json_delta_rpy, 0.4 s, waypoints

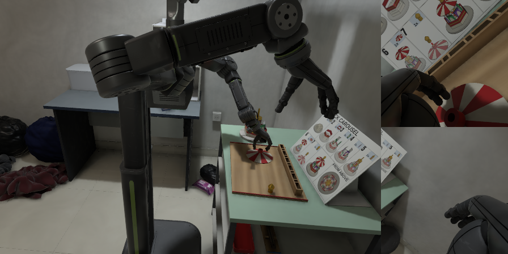R 370 -432 521, 0 0 -100, 100 0 0, 81, tips 13 -10 103, 18 89 104, 3 90 105, -11 90 102, -24 88 86. L 490 171 59, 0 0 -100, -100 1 0, 49, tips 13 -8 104, 20 -69 105, 5 -71 105, -8 -33 55, -18 -33 50. Base. Camera 139 -934 720, -1 89 -45, 100 4 5

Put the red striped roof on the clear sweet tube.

{"right": {"position": {"x": -0.1, "y": 0.0, "z": 0.0}}, "left": {"position": {"x": -0.7, "y": 0.2, "z": -8.4}, "rotation": {"roll": 0.0, "pitch": -0.1, "yaw": 0.0}, "grip": 0.44, "thumb": {"thumb_x": 0.0, "thumb_y": -6.7, "thumb_z": 0.0}, "index": {"index_x": 0.0, "index_y": 8.5, "index_z": 0.0}, "middle": {"middle_x": 0.7, "middle_y": 8.3, "middle_z": 0.0}, "ring": {"ring_x": -0.1, "ring_y": -0.8, "ring_z": -0.7}, "little": {"little_x": 0.2, "little_y": 0.0, "little_z": 0.1}}, "base": {"forward": 0.1, "left": -0.1, "turn_left": 0.0}}
